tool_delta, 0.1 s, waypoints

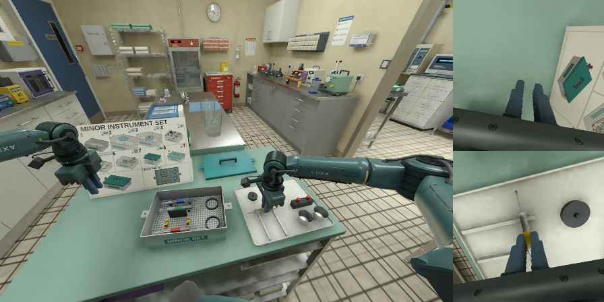R 145 487 347, 1 100 0, -24 0 97, 9. L -446 393 357, 0 100 1, -11 -1 99, 16. Base. Camera 517, 0 56 83, 100 0 0

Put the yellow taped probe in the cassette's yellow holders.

R504500477500500500491 L499500499501500500500
